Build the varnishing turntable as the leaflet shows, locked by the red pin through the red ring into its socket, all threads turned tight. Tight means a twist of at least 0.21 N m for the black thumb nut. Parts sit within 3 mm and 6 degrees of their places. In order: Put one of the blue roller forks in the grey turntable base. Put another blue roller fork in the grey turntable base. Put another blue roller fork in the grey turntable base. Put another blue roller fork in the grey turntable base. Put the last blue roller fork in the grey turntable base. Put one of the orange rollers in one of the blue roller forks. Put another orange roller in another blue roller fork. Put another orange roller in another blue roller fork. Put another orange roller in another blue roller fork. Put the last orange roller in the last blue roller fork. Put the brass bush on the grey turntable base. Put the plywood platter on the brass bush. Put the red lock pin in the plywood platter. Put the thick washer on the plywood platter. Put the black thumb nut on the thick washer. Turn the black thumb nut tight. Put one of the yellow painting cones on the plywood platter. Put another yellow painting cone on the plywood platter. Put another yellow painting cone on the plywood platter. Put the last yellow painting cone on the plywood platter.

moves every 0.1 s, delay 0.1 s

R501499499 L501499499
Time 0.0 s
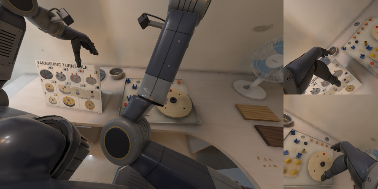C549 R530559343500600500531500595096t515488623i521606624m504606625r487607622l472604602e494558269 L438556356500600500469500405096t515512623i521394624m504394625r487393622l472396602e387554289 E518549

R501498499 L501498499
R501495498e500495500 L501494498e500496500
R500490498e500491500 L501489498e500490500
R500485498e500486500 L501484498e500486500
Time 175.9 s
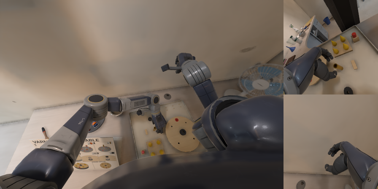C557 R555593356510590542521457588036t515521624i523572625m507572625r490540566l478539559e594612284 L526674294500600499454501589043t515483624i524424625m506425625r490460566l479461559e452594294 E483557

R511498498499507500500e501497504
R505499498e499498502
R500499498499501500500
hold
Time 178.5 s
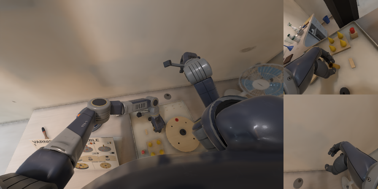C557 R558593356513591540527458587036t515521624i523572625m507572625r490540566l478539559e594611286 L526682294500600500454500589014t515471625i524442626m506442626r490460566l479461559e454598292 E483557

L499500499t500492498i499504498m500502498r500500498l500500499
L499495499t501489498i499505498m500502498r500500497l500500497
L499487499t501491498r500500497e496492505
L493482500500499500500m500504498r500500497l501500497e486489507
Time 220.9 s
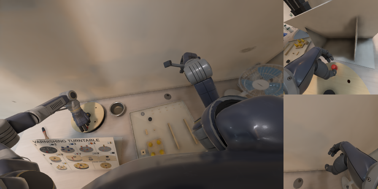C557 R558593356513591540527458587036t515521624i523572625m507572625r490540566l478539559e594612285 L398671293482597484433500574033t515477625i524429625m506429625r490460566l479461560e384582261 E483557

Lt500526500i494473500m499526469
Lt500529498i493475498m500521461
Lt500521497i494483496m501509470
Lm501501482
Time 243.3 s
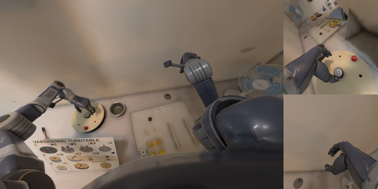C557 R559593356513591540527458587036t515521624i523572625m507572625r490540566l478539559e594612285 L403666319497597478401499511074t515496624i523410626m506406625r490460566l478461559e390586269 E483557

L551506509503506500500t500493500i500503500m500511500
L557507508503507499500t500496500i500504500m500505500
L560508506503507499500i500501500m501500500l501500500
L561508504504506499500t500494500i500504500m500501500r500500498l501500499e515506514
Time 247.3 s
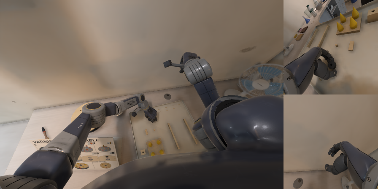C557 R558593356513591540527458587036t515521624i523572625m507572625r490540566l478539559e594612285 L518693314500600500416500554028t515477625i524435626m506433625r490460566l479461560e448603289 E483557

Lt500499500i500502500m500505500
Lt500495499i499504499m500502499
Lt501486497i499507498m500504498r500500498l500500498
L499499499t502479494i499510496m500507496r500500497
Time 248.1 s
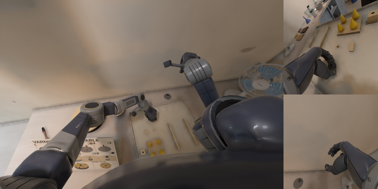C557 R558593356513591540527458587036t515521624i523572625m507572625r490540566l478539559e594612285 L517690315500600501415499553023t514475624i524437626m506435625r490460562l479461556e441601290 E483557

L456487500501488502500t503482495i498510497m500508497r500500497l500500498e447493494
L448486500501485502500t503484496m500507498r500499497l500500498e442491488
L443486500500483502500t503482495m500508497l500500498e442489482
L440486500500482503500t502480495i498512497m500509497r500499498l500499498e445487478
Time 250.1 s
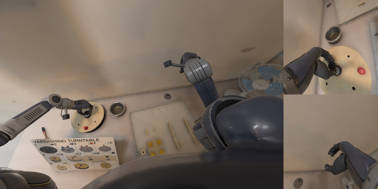C557 R559593356513591540527458587036t515521624i523572625m507572625r490540566l478539559e594612285 L396667318485598487424480438024t515476624i524437626m507436625r490457556l478458551e376577242 E483557

L497505499500499501500t502482495m499507497e501503502
L500501499t502481495
Li498510497
Lm500507497
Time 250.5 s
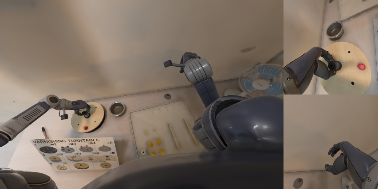C557 R558593356513591540527458587036t515521624i523572625m507572625r490540566l478539559e594612285 L395668318484598487425479437024t516475624i524437626m506436625r490457556l478458551e376578242 E483557

hold
hold
L501499500
hold
hold
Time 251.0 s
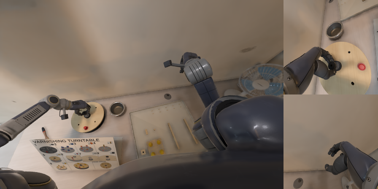C557 R558593356513591540527458587036t515521624i523572625m507572625r490540566l478539559e594612285 L395668318484598487425479437024t516475624i524437626m506436625r490457556l478458551e376578242 E483557

hold
L502503500499500499500
L503506500
L502506500499499499500
L500504499
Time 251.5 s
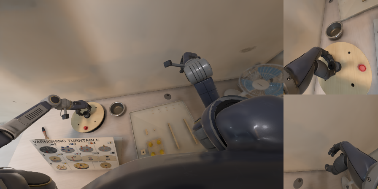C557 R558593356513591540527458587036t515521624i523572625m507572625r490540566l478539559e594612285 L395671318485598485425479437024t516475624i524437626m506436625r490457556l478458551e377579244 E483557

L500502498501500499500
L499501498502500498500t501482495
L498501497505500494500t501481495
L496502496508500490500t501479494i498512496m500508497
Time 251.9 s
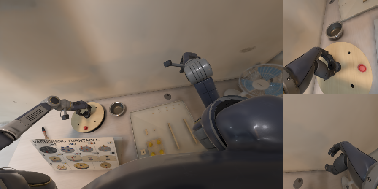C557 R558593356513591540527458587036t515521624i523572625m507572625r490540566l478539559e594612285 L395671318490599489425485436024t515475624i524437626m506436625r490457556l478458551e377582241 E483557

L497503496508500490500t501478494m500509497
L497504497507500493500
L498506498504500496500t502479494
L499507498
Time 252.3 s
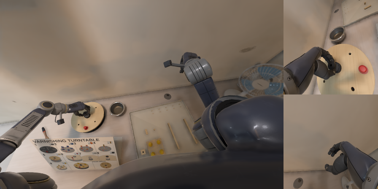C557 R558593356513591540527458587036t515521624i523572625m507572625r490540566l478539559e594612286 L394671318501600499424500435023t514475624i524437626m506435625r490457556l478458551e379589235 E483557

hold
hold
hold
hold
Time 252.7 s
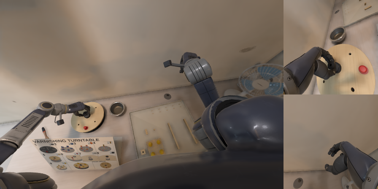C557 R558593356513591540527458587036t515521624i523572625m507572625r490540566l478539559e594612286 L394671318501600499424500435023t514475624i524437626m506435625r490457556l478458551e379589235 E483557

L499504499499500502500
L499503499498500503500e497492507
L500501499496501505500e496488510
L500498500494500507500
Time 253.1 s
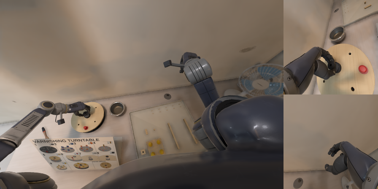C557 R558593356513591540527458587036t515521624i523572625m507572625r490540566l478539559e594612286 L394672318496600494424493436024t514475624i524437626m506435625r490457556l478458551e378586237 E483557

L501494500494500507500t503482495i499510497m500508497
L501492500494500507500t502485497i499509498m500507498
L502493500495500506500
L502496499497500504500
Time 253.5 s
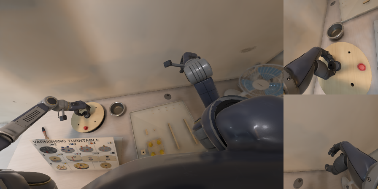C557 R559593356513591540527458587036t515521624i523572625m507572625r490540566l478539559e594612285 L395669318487598486425481436024t514475624i524437626m506435625r490457556l478458551e377580242 E483557

L501498499t502484496
hold
hold
L501502500501500497500
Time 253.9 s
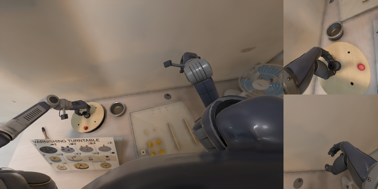C557 R559593356513591540527458587036t515521624i523572625m507572625r490540566l478539559e594612285 L395669318486598485425480437024t514475625i524437626m506435626r490457556l478458551e377579242 E483557

L502504500502499494500
L501504500502499495500
L500503499
L500502498501500499500
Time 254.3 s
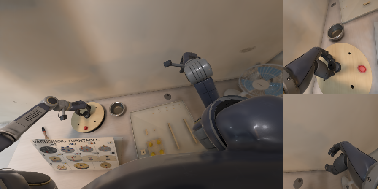C557 R559593356513591540527458587036t515521624i523572625m507572625r490540566l478539559e594612285 L395671318492599487425486436024t514475625i524437626m506435626r490457556l478458551e378583241 E483557

L498501498502500498500
L497501497505500494500
L497501496508500490500
L498502496509500490500t503484496i498509497m500507497e505516487
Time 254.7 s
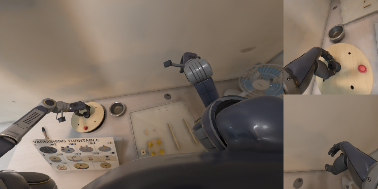C557 R558593356513591540527458587036t515521624i523572625m507572625r490540566l478539559e594612285 L394671317501600494424497435024t514475624i524437626m506435626r490457556l478458551e379588236 E483557

L499502497507500493500e504512494
L500503498503500496500
L500503499
hold
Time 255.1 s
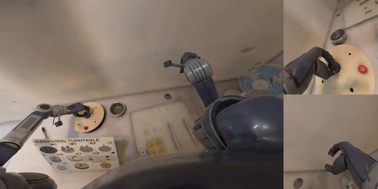C557 R558593356513591540527458587036t515521624i523572625m507572625r490540566l478539559e594612285 L394673317508600501424507435024t515475625i524437626m506435625r490457556l478458551e380592234 E483557

Lt503482495i498510496m500508497
Lt503484496i498509497m500507498
hold
L501499499500502500500
L501499499500510500500
L501499499500519500500
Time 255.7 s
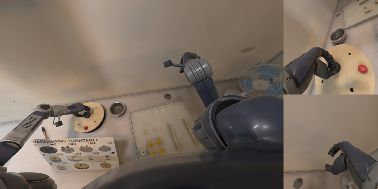C557 R558593356513591540527458587036t515521624i523572625m507572625r490540566l478539559e594612285 L394673317508600500422506437024t515475624i524437626m506435626r490457556l478458551e381592236 E483557

L500500499500531500500
L500500499500540500500e511494554
L500500499500544500500
L500500499500544500500t501482495i499511497m500508497
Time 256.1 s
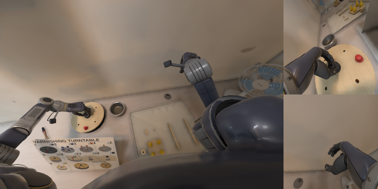C557 R558593356513591540527458587036t515521624i523572625m507572625r490540566l478539559e594612285 L394673317507600496401507490024t517475624i524437626m506435625r490457556l478458551e385590256 E483557

L500499499500537500500t500481495
L500499499500529500500t500479494i498513496m500509496
L500499499500516500500
L500499499500505501500
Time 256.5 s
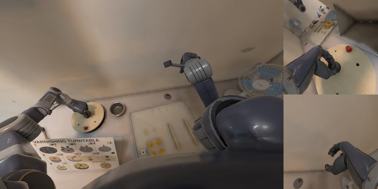C557 R558593356513591540527458587036t515521624i523572625m507572625r490540566l478539559e594612285 L394673317505600494405507532024t516475624i524437626m507435625r490457556l478458551e394589272 E483557

hold
hold
L500499499500500500500t500484496i498510497m500507497
Lt500495499i499503499m500503499
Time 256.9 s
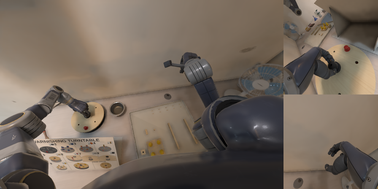C557 R559593356513591540527458587036t515521624i523572625m507572625r490540566l478539559e594612285 L394673317505600494406507533024t516475624i524437626m507435625r490457556l478458551e394589272 E483557

Lt500501500i500499500m500499500
Lt500502500i500498500m500498500
Lt500503500i500497500m500497500
Lt500504500i500496500m500496500
Lt499505500i500491499m500494500r500501504l500501504
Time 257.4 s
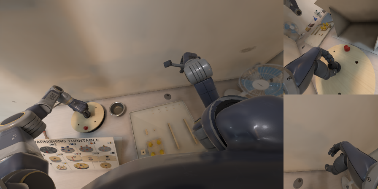C557 R559593356513591540527458587036t515521624i523572625m507572625r490540566l478539559e594612285 L394673317505600494406507533030t516478625i524433626m507431625r490457556l478458551e394589272 E483557

Lt499502500i500494499r500501503l500501503
Lt499500500r500502506l501502506
Lr500501504l500501503
Lm499500500l500500503
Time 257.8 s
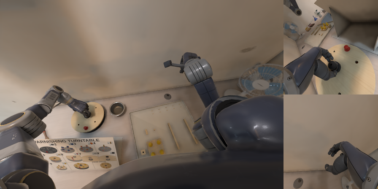C557 R559593356513591540527458587036t515521624i523572625m507572625r490540566l478539559e594612285 L394673317505600494406507533039t515480625i524426625m507426625r490459561l478460556e394589272 E483557

Lr500500502l500500502
L501500499501499501500r500500502
L501501499503490503500r500500502e484497480
L500502498505478505500r500500502l501500501
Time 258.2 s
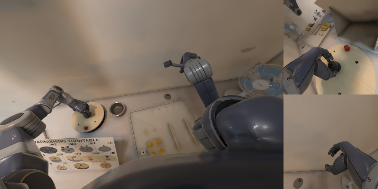C557 R558593356513591540527458587036t515521624i523572625m507572625r490540566l478539559e594612285 L394673317504600495405505531039t515480625i524426625m506426626r490459564l478461558e391589268 E483557

L500501497504464504500e471500448
L500499498502453502500
L500499499501447500500e484506440
L501499499501447500500e489503443
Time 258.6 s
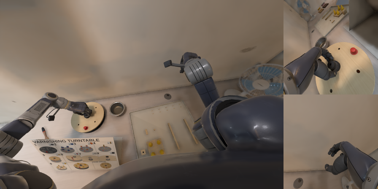C557 R559592356513591540527458587036t515521624i523572625m507572625r490540566l478539559e595612285 L394674317499600499403499474039t515480625i524426625m506426626r490459565l479461559e381590244 E483557

L502499499501454500500
L501499500501464499500e496496469
L501499500501479499500
L501499499500492500500
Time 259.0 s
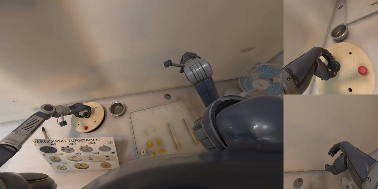C557 R558592356513591540527458587036t515521624i523572625m507572625r490540566l478539559e594612286 L394674318500600500437500423039t515480625i524426625m506426626r490459566l479461559e379588230 E483557

hold
hold
hold
L500499499
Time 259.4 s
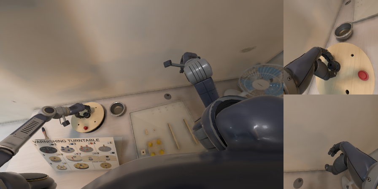C557 R558593356513591540527458587036t515521624i523572625m507572625r490540566l478539559e594612285 L394674317500600500439500421039t515480625i524426625m506426626r490459566l479461559e379588230 E483557

hold
L499500499
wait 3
L501499499t500495500i500505500m500505500
hold
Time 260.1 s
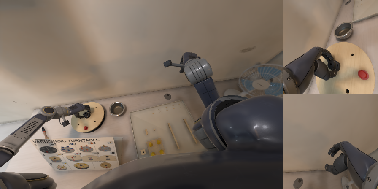C557 R558593356513591540527458587036t515521624i523572625m507572625r490540566l478539559e594612285 L394674317500600500439500421038t515480625i524426625m506426626r490459566l479461559e379588230 E483557

Lt500495500i500505500m500505500
Lt500495500i500505500m500505500
Lt500495500i500505500m500505500
Lt500501500i500502500m500501500
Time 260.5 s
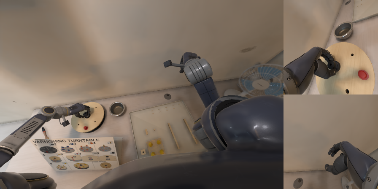C557 R558593356513591540527458587036t515521624i523572625m507572625r490540566l478539559e594612285 L394674317500600500439500421027t515475625i524433626m506433626r490459566l479461559e379588230 E483557

Lt500492498i499503499m500503498
Lt501484496i498506498m500507497r500500497l500500498
Lt502478493i498509497m500510496
Lr500500497l501500497
Li499510498r500500497
Lt502480494i499510497m500510496l501499498
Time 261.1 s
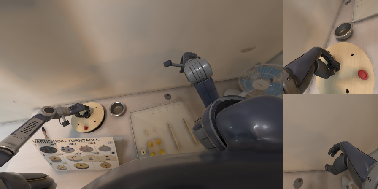C557 R558593356513591540527458587036t515521624i523572625m507572625r490540566l478539559e594612285 L394674317500600500439500421024t515473624i524434625m506434625r490459562l479460556e379588230 E483557

Lr500500497l500500498
hold
L501499499501505500500r500499497l500500498
L501499499501516500500
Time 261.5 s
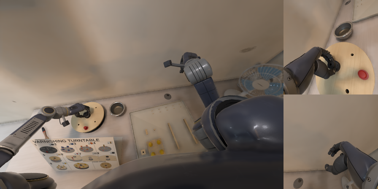C557 R558593356513591540527458587036t515521624i523572625m507572625r490540566l478539559e594612285 L394674317500600500434500425024t516473624i524434625m506434625r490459558l479460553e379589230 E483557

L501499500500529500500
L501499500499542500500r500499498l500499498e505500543
L501499500500551500500
L500499500500554500500e516494562
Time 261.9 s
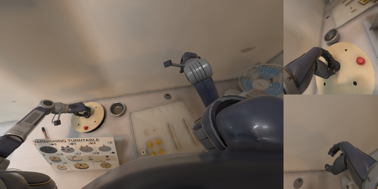C557 R559592356513591540527458587036t515521624i523572625m507572625r490540566l478539559e595612286 L394674318500600500405500470023t516473624i524434625m506434625r490458556l478459551e382590246 E483557

L501499499500550500500
L501499499500541500500
L501498499500529500500
L501498499500514501500
